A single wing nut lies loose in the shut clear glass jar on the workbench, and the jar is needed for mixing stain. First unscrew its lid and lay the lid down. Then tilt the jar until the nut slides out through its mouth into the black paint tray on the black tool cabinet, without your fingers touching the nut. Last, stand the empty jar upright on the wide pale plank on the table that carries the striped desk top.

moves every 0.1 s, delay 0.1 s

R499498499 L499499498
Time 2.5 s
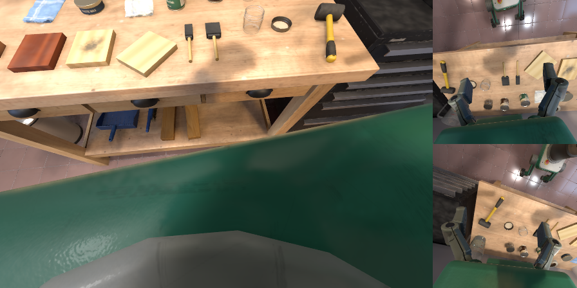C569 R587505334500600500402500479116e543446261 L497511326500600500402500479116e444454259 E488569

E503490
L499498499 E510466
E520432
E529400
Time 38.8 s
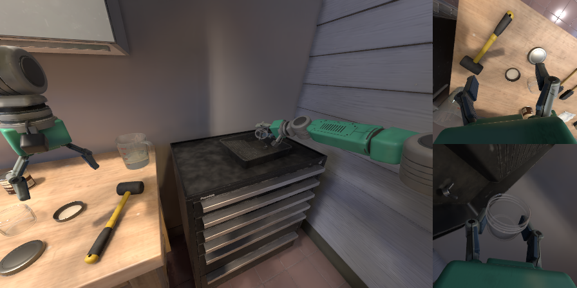C526 R559569430449536578436423493058e605538305 L413555315500600500449500414100e439459244 E500526

R499498498503498495500
hold
hold
hold
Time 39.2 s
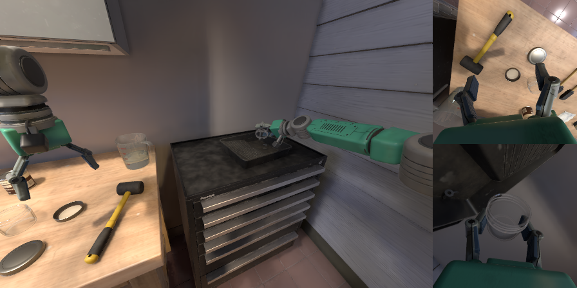C526 R559569430449536578432428489058e605538305 L413555315500600500449500414100e439459244 E500526

hold
R499496495497502505500
R499495491494504510500
R500492485490507516500
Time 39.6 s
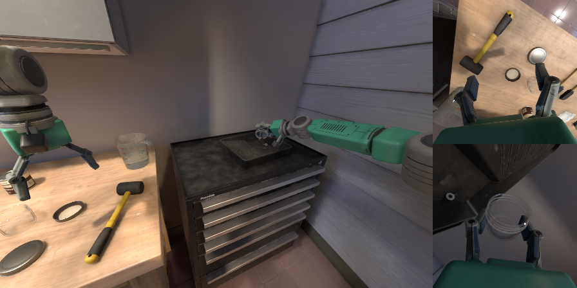C526 R559569429449536578436424493058e605538304 L413555315500600500449500414100e439459244 E500526

R499490480485510522500
R500489476481513528500
R500488473479514531500
R501489470478515532500
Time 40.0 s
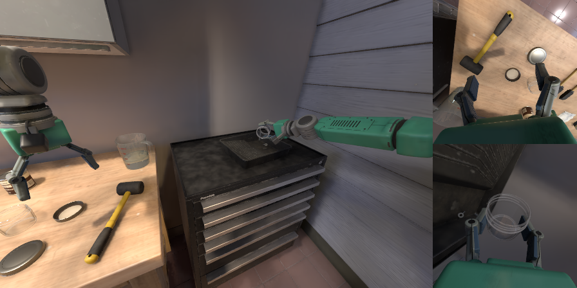C526 R559566421449535578468408520058e612529300 L413555315500600500449500414100e439459244 E500526

R501491467478515533500
R501494459479515533500
R501496452479515533500
R502498447479515533500
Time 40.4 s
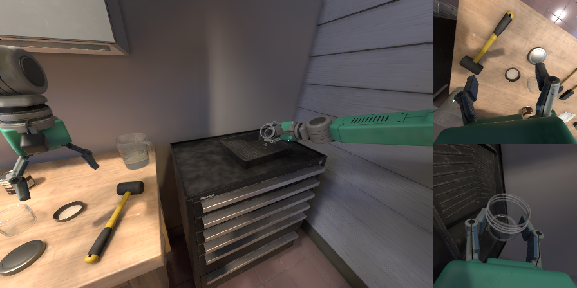C526 R560563405449535579521416551058e622519291 L413555315500600500449500414100e439459244 E500526

R502499444479515532500
R502499443479515532500
R502499444479515532500
R501500449481513530500
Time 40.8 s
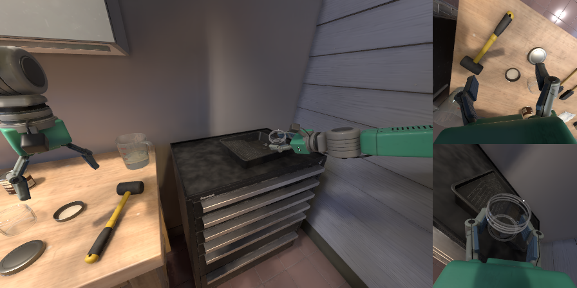C526 R561564382451535580567457560058e636516277 L413555315500600500449500414100e438459245 E500526

R501499456484511526500
R500499468488509519500
R499498479492506512500
R499498490496503506500
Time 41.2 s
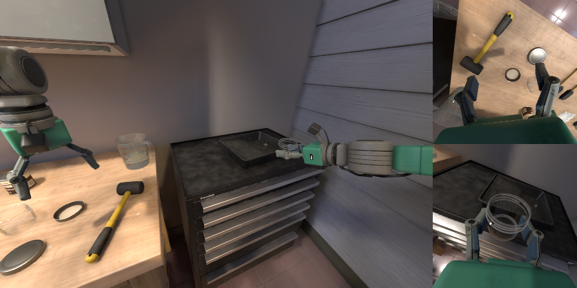C526 R562564365452536580585496553058e646523265 L413554315500600500449500414100e438459245 E500526

hold
R499498499
hold
hold
B499500498
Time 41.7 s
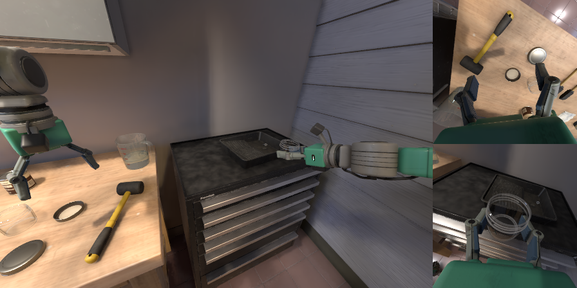C526 R562564364452536580586500552058e648524264 L413555315500600500449500414100e438459245 E500526

B497499493
B495498488
B493496483
B491495478
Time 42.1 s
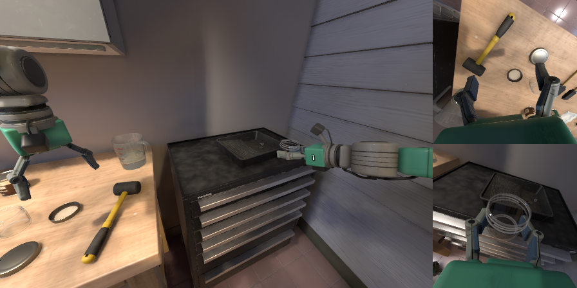C526 R562564364452536580586500552058e648524265 L413555315500600500449500414100e438459245 E500526

B488495473
B486495468
B484494463
B483493459
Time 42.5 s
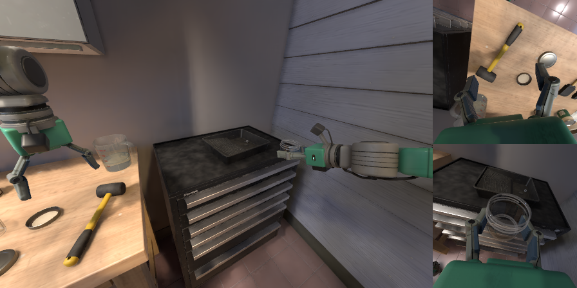C526 R562564364452536580586500552058e647524266 L413555315499600500449500414100e438459245 E500526

B481492455
B478491450
B476491446
B475491443
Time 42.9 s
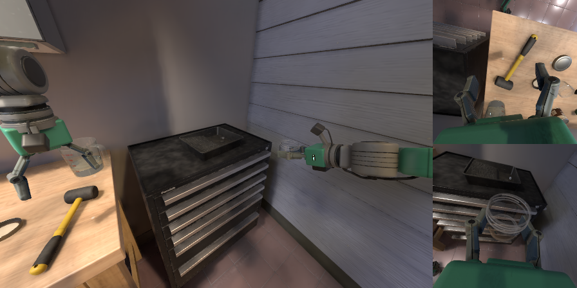C526 R562564363452536580586500552058e647524267 L413555315500600500449499414100e437459245 E500526

B474490439
B472489434
B471489431
B469489429
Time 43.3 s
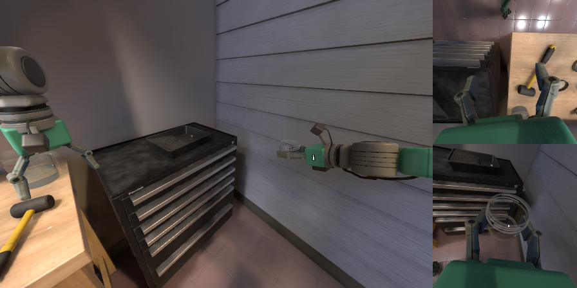C526 R562564364452536580586500552058e646524269 L413555315500600500449499414100e437459245 E500526

B468488426
B467488423
B466487421
B464487419
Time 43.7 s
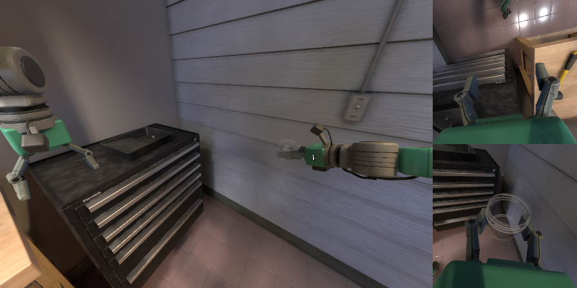C526 R562564364452536580586500552058e645524270 L413555315499600500449499414100e436459245 E500526

B464487418
B463487416
B463487415
R498497499500500500500 B462487413
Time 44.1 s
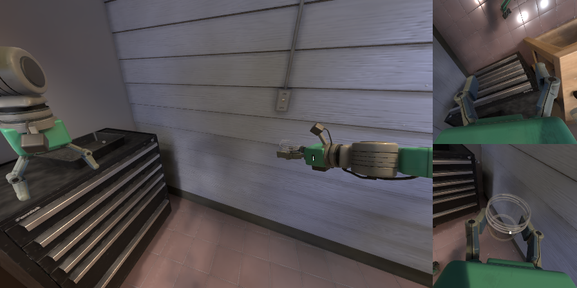C526 R562564364452536580586500552058e645524270 L413555315499600500449499414100e436459245 E500526

B462487412
B462486413
B463486413
B462487413
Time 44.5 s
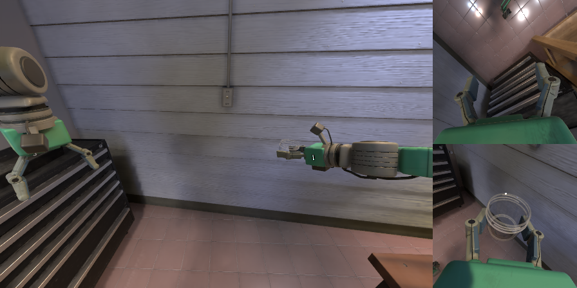C526 R562564364451536580586500552058e645524271 L413555315499600500449499414100e436459245 E500526

B462487414
B463487415
B464487415
B464487417
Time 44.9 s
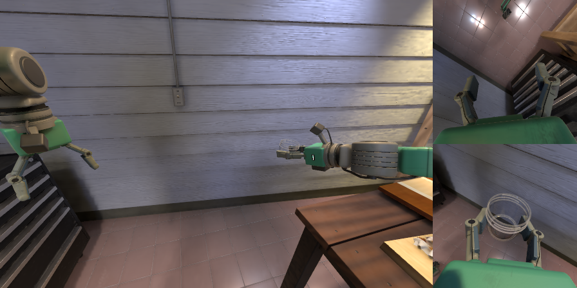C526 R562564364451536580586500552058e645524271 L413554315499600500449499414100e435459245 E500526

B465487419
B466488421
B466488423
B468488426
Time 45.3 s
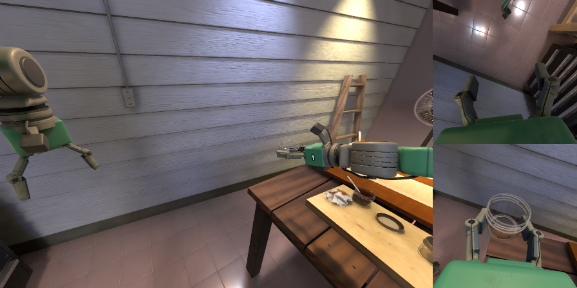C526 R562564364451536580586501552058e645524270 L413554315499600500449499414100e436459245 E500526

R498498499 B469488428
B470489431
B472490435
B474490439
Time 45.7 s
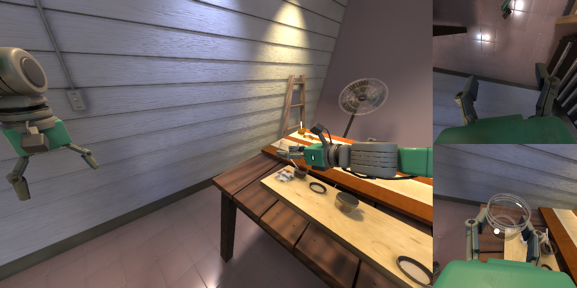C526 R562564364451536580586501552058e645524269 L413555315499600500449499414100e436459245 E500526

B475490443
B477491446
B479492450
B481492454
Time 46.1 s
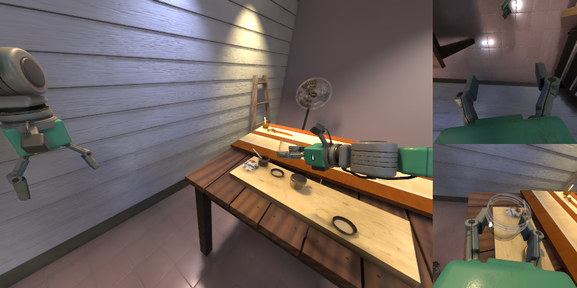C526 R562564364451536580586500552058e646524268 L413554316499600500449500414100e436459245 E500526

B482493459
B484494464
B486495468
B489495472
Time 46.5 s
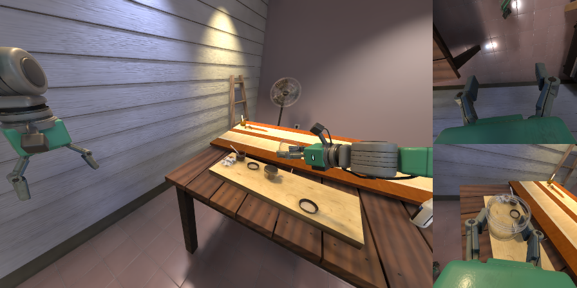C526 R562564364451536580586500552058e646524267 L413555316499600500449500414100e437459245 E500526

B491496477
B493497483
B494498488
B497498493
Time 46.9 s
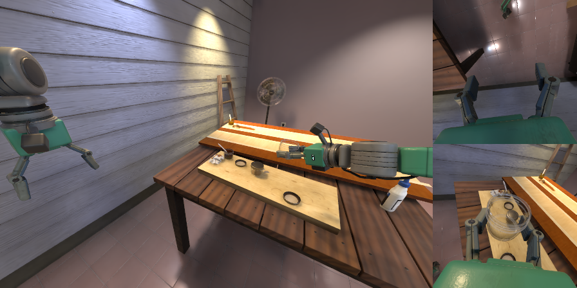C526 R562564364451536580586500552058e647524265 L413555316499600500449500414100e437459245 E500526

hold
hold
hold
hold
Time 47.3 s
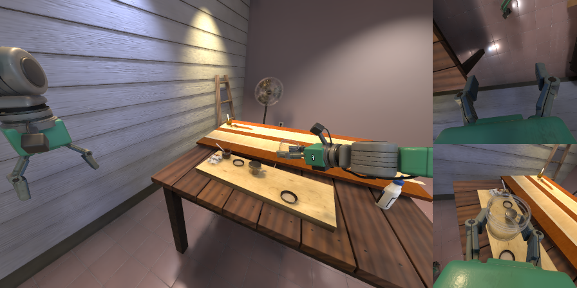C526 R562564364452536580586500552058e648524264 L413555315500600500449500414100e438459245 E500526

hold
hold
R506502502
R514507505500501500500
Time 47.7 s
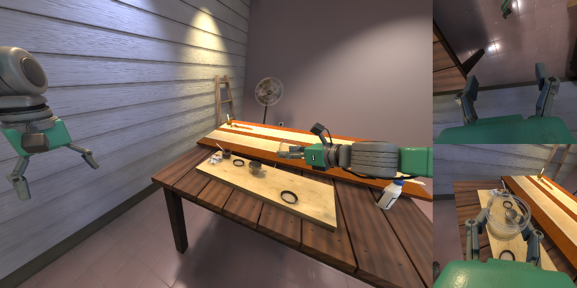C526 R562564364451536580586500552058e648524264 L413555315500600500449500414100e438459245 E500526

R526514509500502500500
R536520514500502500500
R544525517500502500500
R549529519500503500500
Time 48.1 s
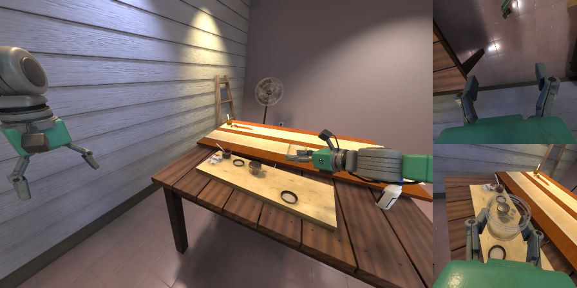C526 R575572369453536581587501550058e650528261 L413555315500600500449500414100e438459245 E500526

R552530520501503500500
R552530520501503499500
R549532519500503499500
R544536517500503500500
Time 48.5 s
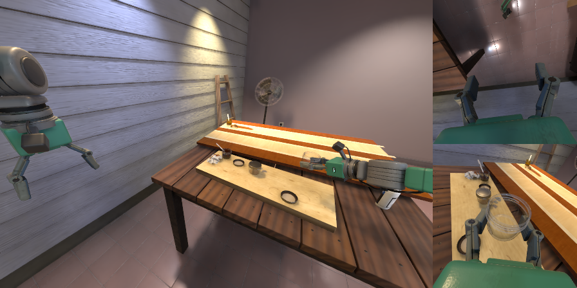C526 R597586378457536583589500546058e652536260 L413555315500600500449500414100e438459245 E500526

R532542512500503500500
R519545506
R508538502
R501527499
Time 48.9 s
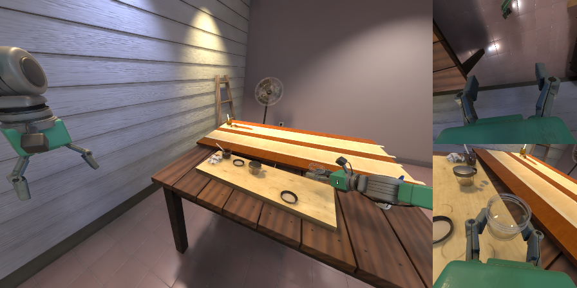C526 R610605383459536584590500544058e652549262 L413555315500600500449500414100e438459245 E500526

R499515498
R498507499
hold
R498499499
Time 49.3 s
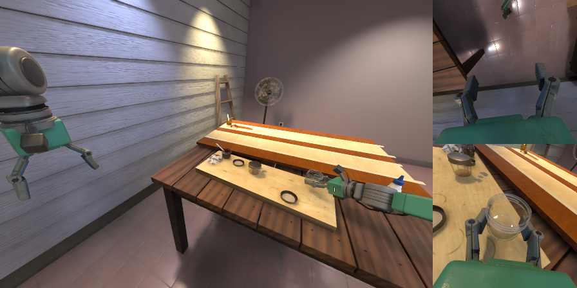C526 R610612383459536584590500544058e651557262 L413555315500600500449500414100e438459245 E500526

R499498499
hold
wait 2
R499503499
R499509499
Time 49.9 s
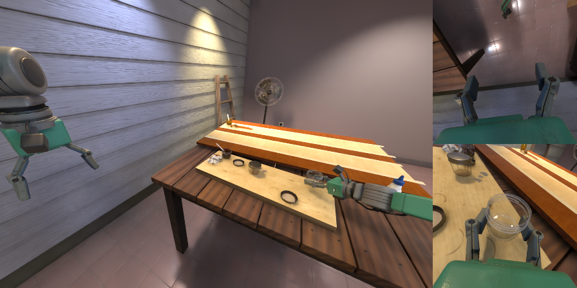C526 R610612383459536584590500544058e651557262 L413555315500600500449500414100e438459245 E500526

R499512499
R499511498
R499508498
R499504498
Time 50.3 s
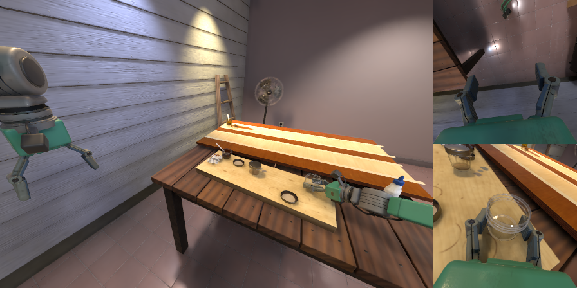C526 R610618383459536584590500544058e650562262 L413555315500600500449500414100e438459245 E500526

R499500499
R499499499
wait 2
R499498499
R499499499
R499501499
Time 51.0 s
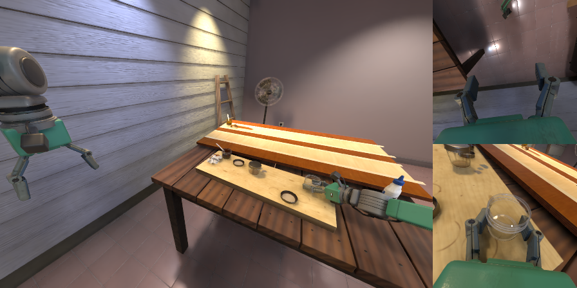C526 R610619383459536584590500544058e650563262 L413555315500600500449500414100e438459245 E500526

R499502499
R499498499
hold
hold
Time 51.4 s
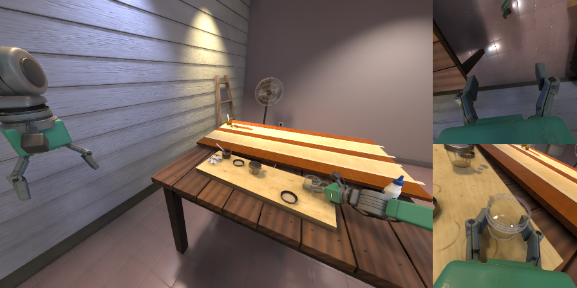C526 R610619383459536584590500544058e650563263 L413555315500600500449500414100e438459245 E500526

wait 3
R499498499500500500540
R499498499500500500540
R499498499500500500540
R499498499500500500540
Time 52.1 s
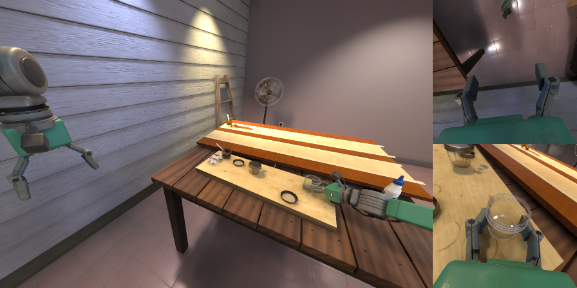C526 R610619383459536584590500544058e650563262 L413555315500600500449500414100e438459245 E500526

R499498499500500500540
R499498499500500500530
hold
hold
